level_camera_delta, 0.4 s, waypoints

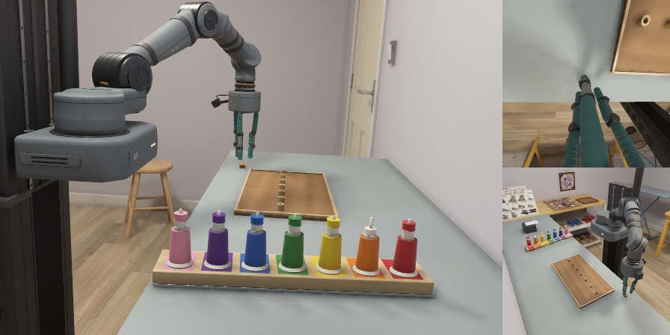R -14 289 1478, 1 100 1, 67 0 -75, 33. Base. Camera 335, 1 22 98, 100 -5 0

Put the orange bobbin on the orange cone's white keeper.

R502530499500500501500 B500500500
